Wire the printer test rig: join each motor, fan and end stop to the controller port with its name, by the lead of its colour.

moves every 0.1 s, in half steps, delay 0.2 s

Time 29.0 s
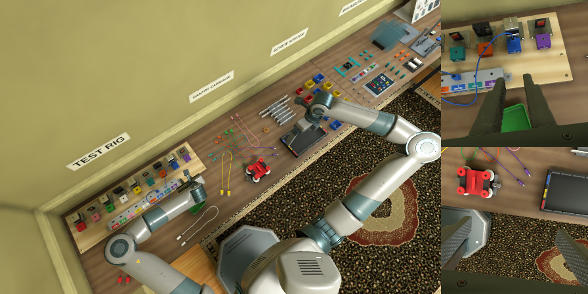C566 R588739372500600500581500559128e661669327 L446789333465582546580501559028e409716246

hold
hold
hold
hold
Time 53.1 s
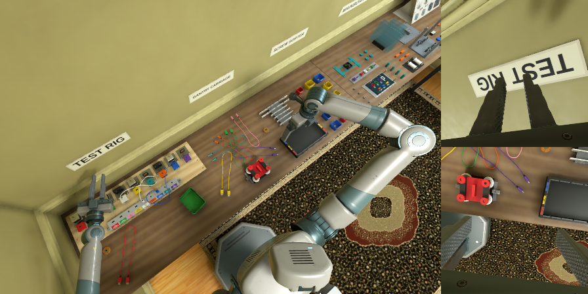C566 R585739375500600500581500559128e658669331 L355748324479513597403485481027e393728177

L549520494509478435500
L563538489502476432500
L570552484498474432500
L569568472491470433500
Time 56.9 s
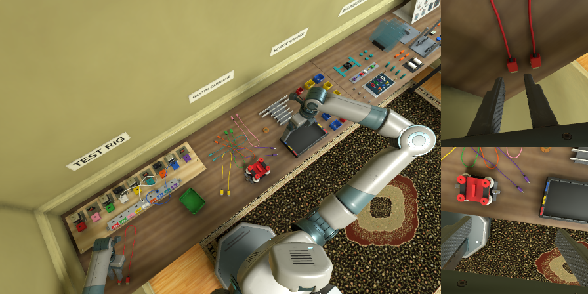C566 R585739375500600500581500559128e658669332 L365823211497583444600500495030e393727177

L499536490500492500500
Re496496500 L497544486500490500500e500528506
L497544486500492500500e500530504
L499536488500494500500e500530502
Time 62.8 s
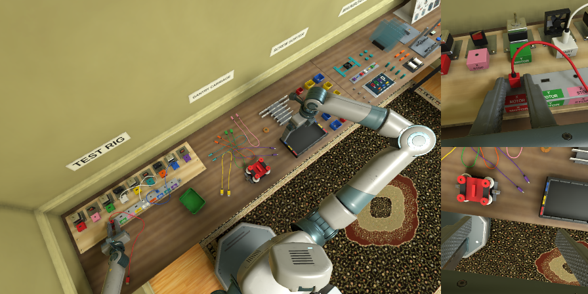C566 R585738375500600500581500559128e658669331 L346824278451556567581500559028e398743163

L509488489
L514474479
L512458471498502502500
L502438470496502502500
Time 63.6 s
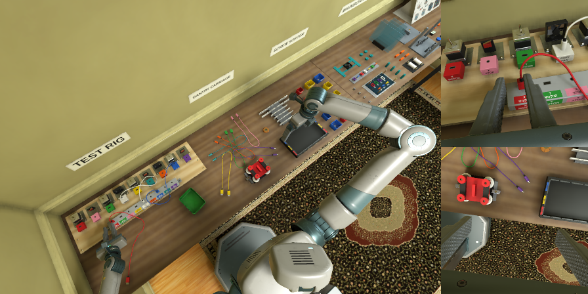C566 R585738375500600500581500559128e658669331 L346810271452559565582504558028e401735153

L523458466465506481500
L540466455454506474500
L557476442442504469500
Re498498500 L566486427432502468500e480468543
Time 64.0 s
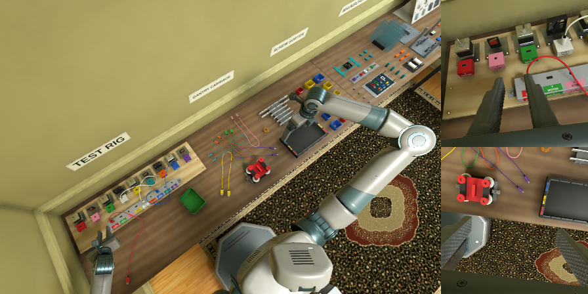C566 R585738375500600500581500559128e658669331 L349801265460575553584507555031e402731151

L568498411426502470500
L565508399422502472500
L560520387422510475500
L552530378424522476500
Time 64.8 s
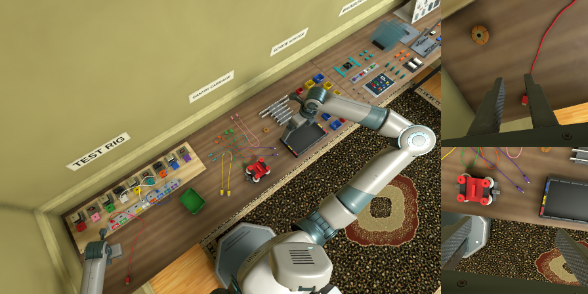C566 R585739376500600500581500559128e658669331 L368805232489598481594516530031e397725163

L527560410462530473500
L519568441475520482500
L508564471489510491500
L505554488
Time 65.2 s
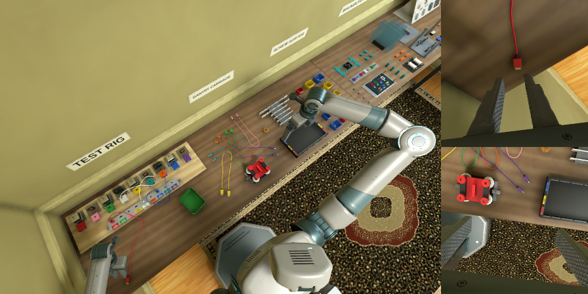C566 R585738375500600500581500559128e658669331 L374815213500590456600502505031e396727164

L502534496
L502518498500500500500
hold
hold
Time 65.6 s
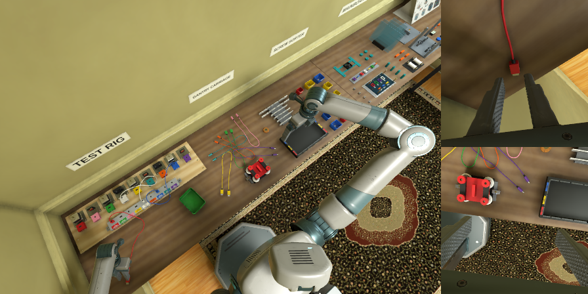C566 R585738375500600500581500559128e658669331 L375823211501588453600500502031e395730167

hold
L502510496
L502522494
L503536488
L503544486
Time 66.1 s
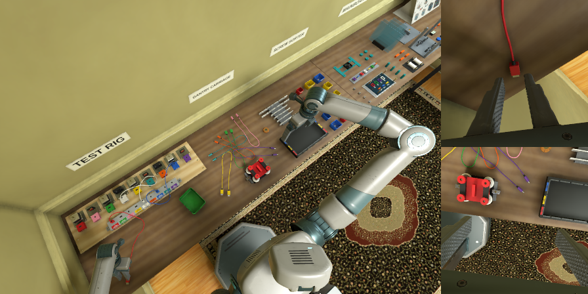C566 R585739375500600500581500559128e658669331 L375824210501588453600500502031e395730167

L503542488e497502508
L503536490e497502512
L502524496
L502516496
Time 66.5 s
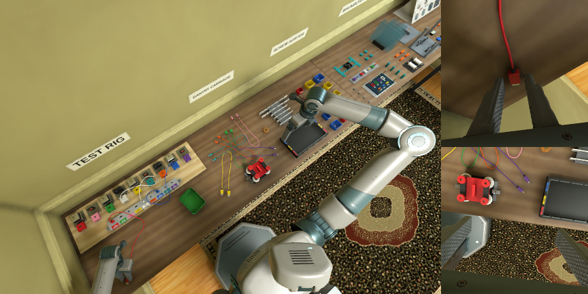C566 R585738375500600500581500559128e658669331 L375832208501588453600500502031e395732168

hold
L502504496500500500469
L502502498
hold
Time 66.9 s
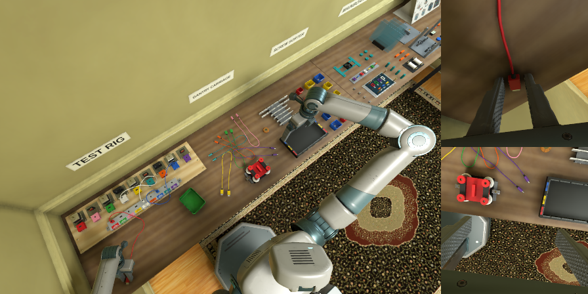C566 R585739375500600500581500559128e658669331 L375834208501588453600500502016e395732169

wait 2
L502490498
L500476500
L496452504502500502500
L491434511504500502500
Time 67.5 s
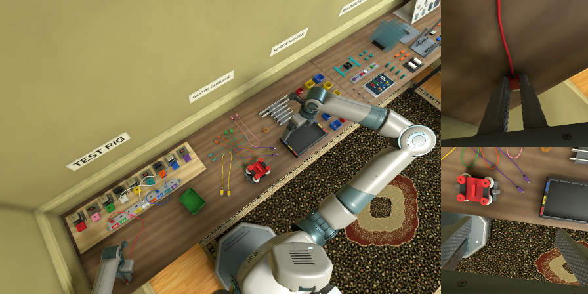C566 R585739376500600500581500559128e658669331 L375833208501588453600500502016e395732168

L476416528509502507500
L460408545515502509500
L445402564521504512500
L434402575525506514500
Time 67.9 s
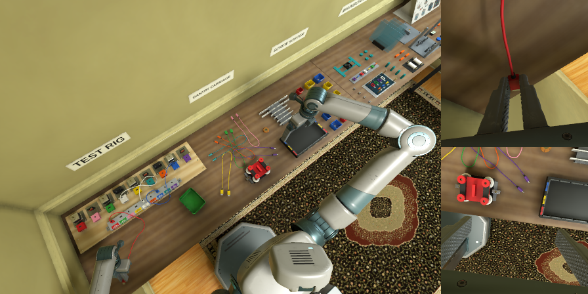C566 R585738375500600500581500559128e658669331 L372821211498590457600502501016e396729164

L427400580527506516500e497470514
L425402582529504518500e497468516
L423412582533500519500e497470516
L419426580538494521500
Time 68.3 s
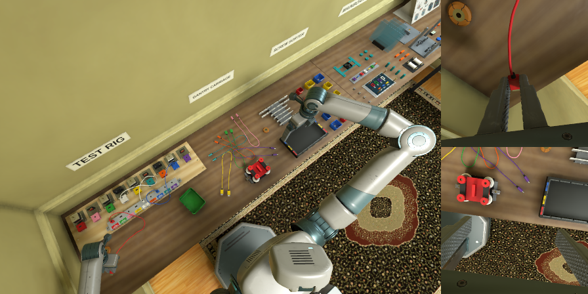C566 R585739375500600500581500559128e658669331 L362805223491595469600509499016e396725165

L411452577549480520500
L403476576559468519500
L395498576569458516500
L391508575575454512500
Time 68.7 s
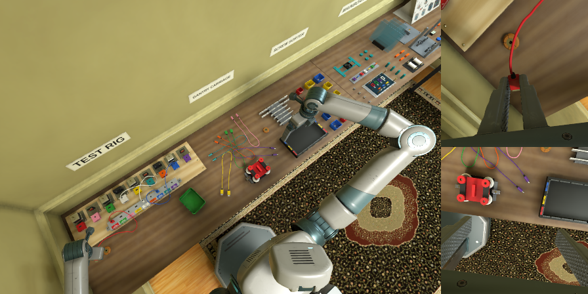C566 R585739376500600500581500559128e658669331 L347791238480598490598520507016e396721166

L389518577579458513500
L391526577581464513500e503526490
L393536577579474519500
L400540574576482524500
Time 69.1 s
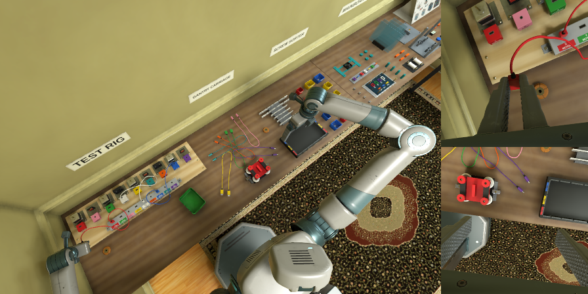C566 R585738375500600500581500559128e658669331 L326792254469590530589515543016e396726164

L417542561562490525500
L438538545548494522500
L453534536537496517500
L461536531531496515500
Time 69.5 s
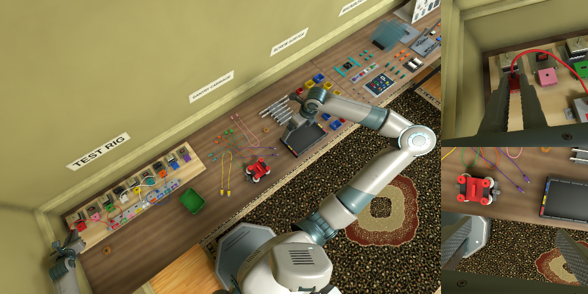C566 R585738375500600500581500559128e658669331 L308799267455566561583504556016e395733167

L468546521523496512500
L477558512517496507500
L486568505512498505500
L494572500506498502500
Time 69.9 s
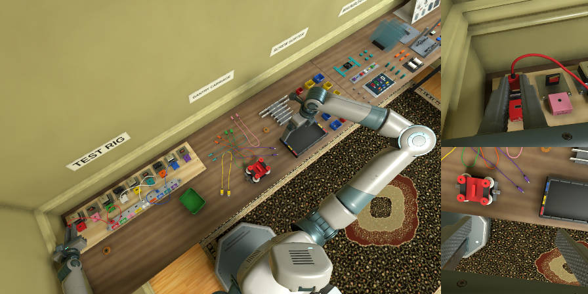C566 R585739375500600500581500559128e658669331 L301806272449550570581501558016e395745171

L500564498
L502546498
L502528500
hold
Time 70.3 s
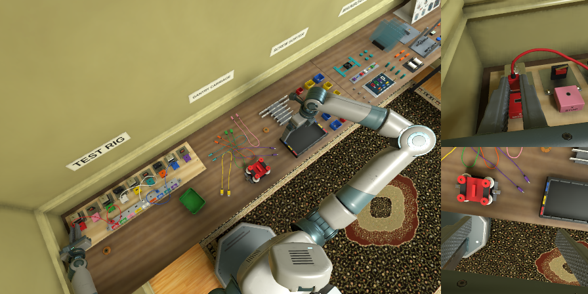C566 R584738375500600500581500559128e658669331 L300818272448547571581500559016e397757174

hold
L502500498
L502500498
hold
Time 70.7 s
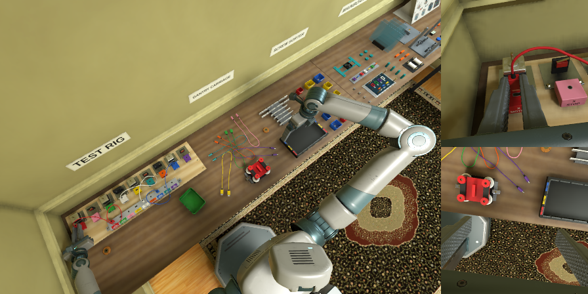C566 R585738375500600500581500559128e658669331 L300820272448547571581500559016e397759175

L502504498
L504508496
L504512496500500502500
L504514496
L504516498
L502514498
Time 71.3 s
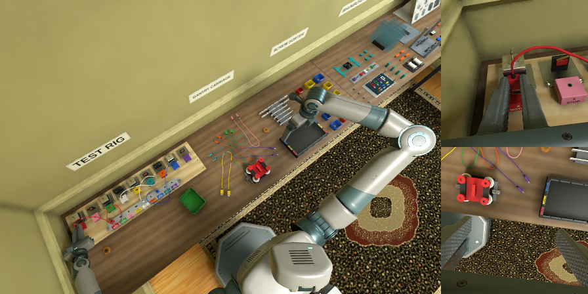C566 R585738375500600500581500559128e658669331 L301822272448547571581500559016e398760174

L502514496
hold
hold
hold
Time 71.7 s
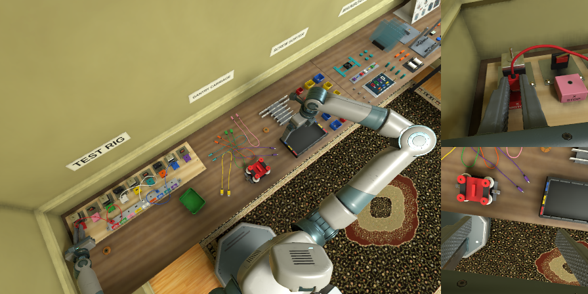C566 R585739375500600500581500559128e658669331 L301823272447546571581501559016e399762174

hold
L502518496
L504524496
L504532494
L504536494
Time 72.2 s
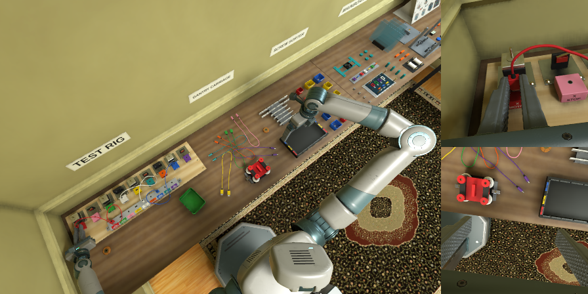C566 R585739375500600500581500559128e658669331 L301823272447545572581501559016e399763174

L504536494
Le495494510
hold
hold
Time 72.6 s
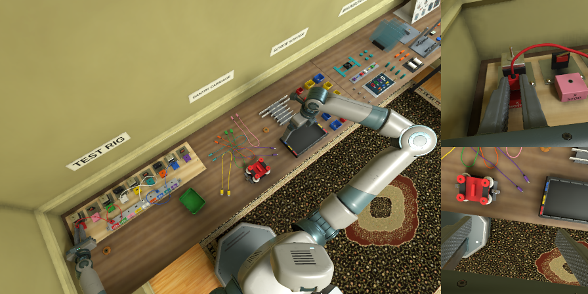C566 R585739376500600500581500559128e657669332 L301823272446543572580501560016e400766175

hold
hold
L502518498
L500514500
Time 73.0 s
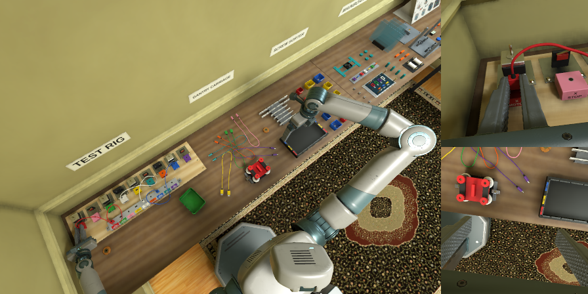C566 R585739376500600500581500559128e657669332 L301824272446544572580501560016e400765175

L500516500
L500520500
L500524498
L500528496
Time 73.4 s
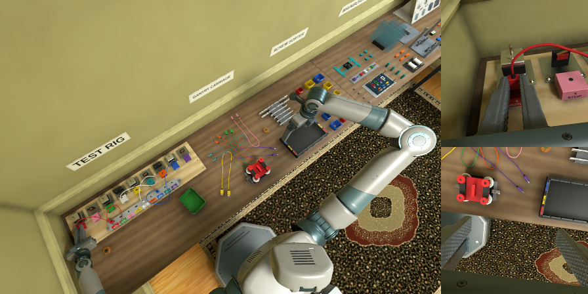C566 R585739375500600500581500559128e657669332 L301824272447545572581500559016e399764175

hold
L500530498
hold
hold
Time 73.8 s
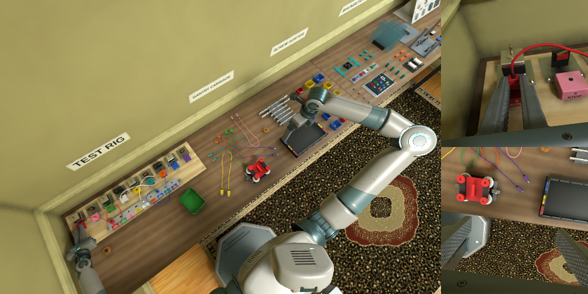C566 R585739375500600500581500559128e657669332 L301824272447544572581500559016e399765176

L502518498
L502506498494502496510
L502504498496502498507
hold
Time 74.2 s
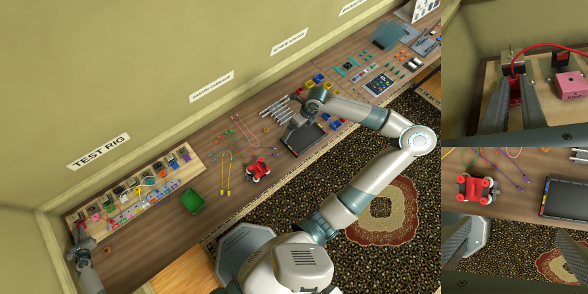C566 R585739376500600500581500559128e657669332 L301825272447545572581500559024e399764175

L500498498498500500500
L502496500
L500484504
L495472508
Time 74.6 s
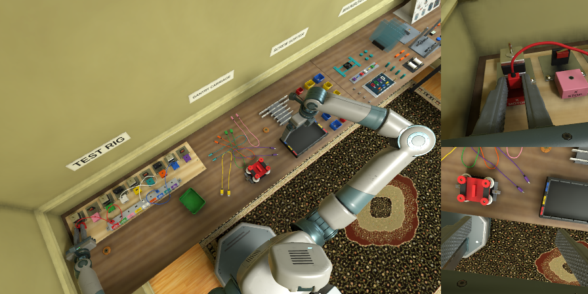C566 R585738375500600500581500559128e658669331 L301825272448547571581501559023e398763175

L493466507
L495470508
L498480504
hold
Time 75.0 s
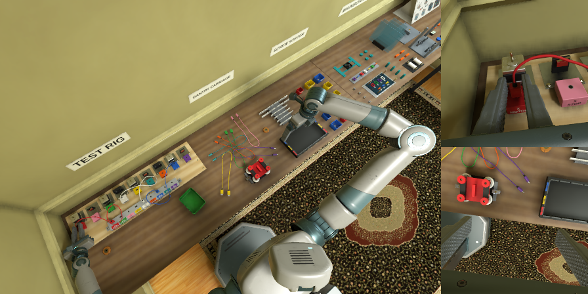C566 R585738375500600500581500559128e658669331 L300820273448547571581501559023e397759176

hold
L502502498500500500486
hold
hold
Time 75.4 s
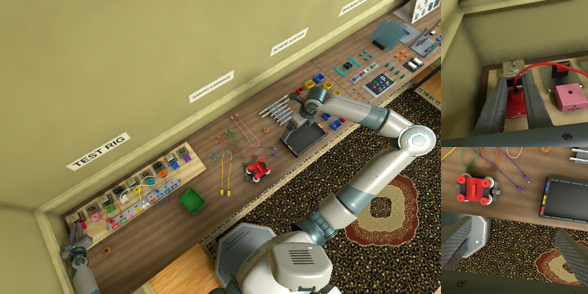C566 R585738375500600500581500559128e658669331 L299818274448547571581501559023e397757176

hold
L500502500
L502514498
L504526496
R502502498 L504532494
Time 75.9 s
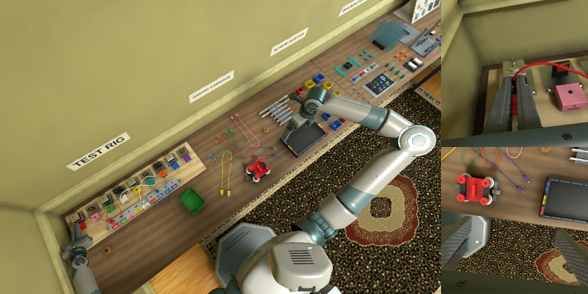C566 R585738375500600500581500559128e658669331 L299819274448547571581501559008e397758176

L504536494500500498497
L504542494
L506544495
L506548495494502496500
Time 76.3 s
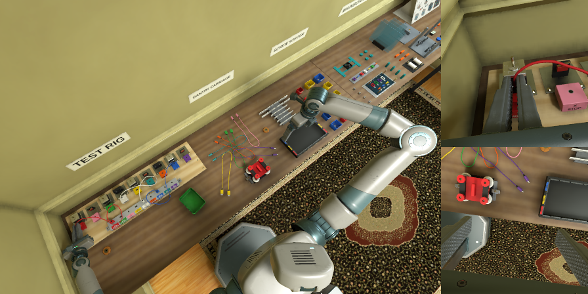C566 R586739375500600500581500559128e658669331 L299819274447544572580500559007e398761176

hold
hold
hold
R494500498 L496508498500500500505
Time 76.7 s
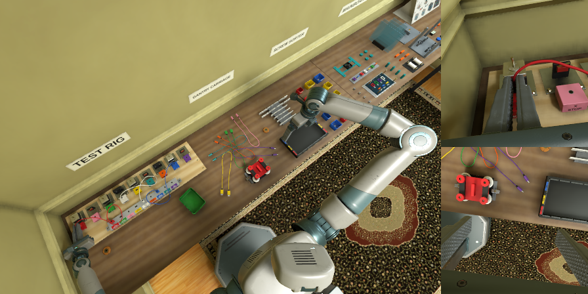C566 R586739376500600500581500559128e657669332 L300819274446542573580500559006e399764176

hold
hold
L498508498496500498497
hold
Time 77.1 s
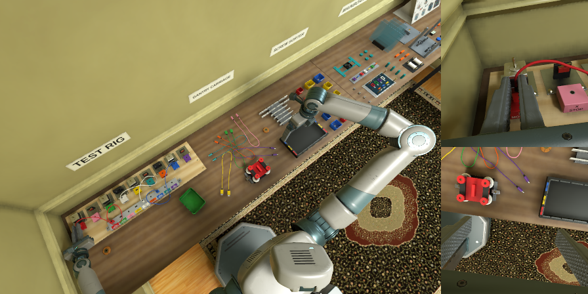C566 R584739376500600500581500559128e657669332 L299819273446541573580500560012e399765175

L500510498496500498500
L502516500493502493500
L504522500489502491500
L506530497489500493497
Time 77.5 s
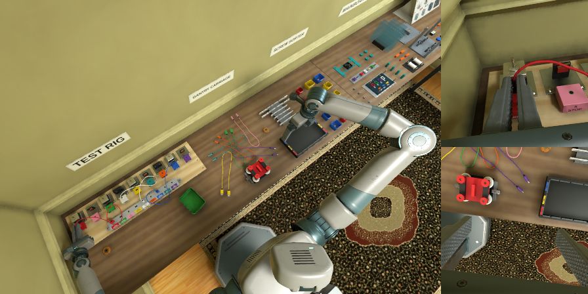C566 R585739375500600500581500559128e658669331 L299819274447543573581500559008e398763176

L506538497492500495500
L506544495
L506548495
L506552495
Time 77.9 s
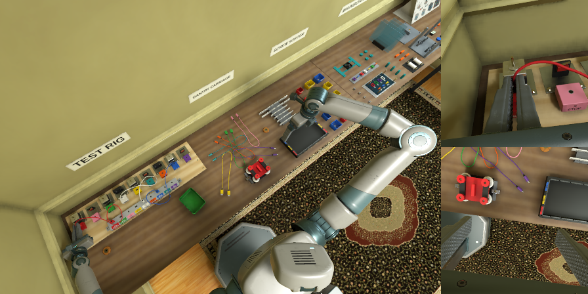C566 R586739376500600500581500559128e657669332 L299819274447546571580501560006e398761177

L506554495
L506556495493502493505
L506558495
L506558495491502493497
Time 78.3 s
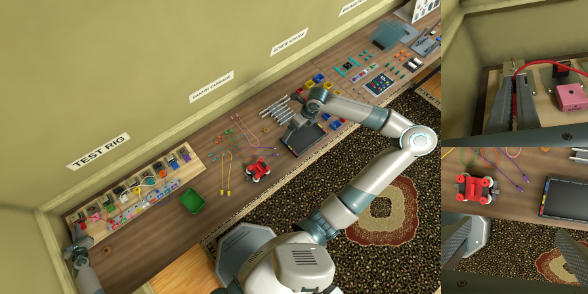C566 R586739376500600500581500559128e657669332 L300819274446544572580500560011e398763177

L506558495
hold
hold
hold
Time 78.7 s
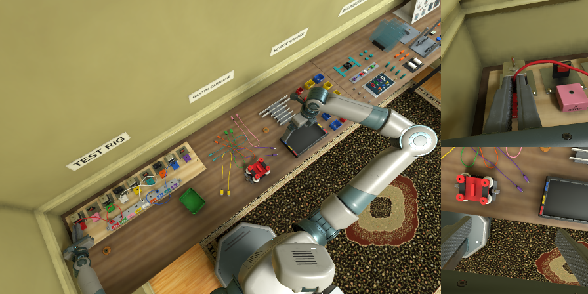C566 R586739375500600500581500559128e657669332 L299819274446543572580501560008e399764176

hold
L506540498
L504526500
L504532500
L506540498
L506548497
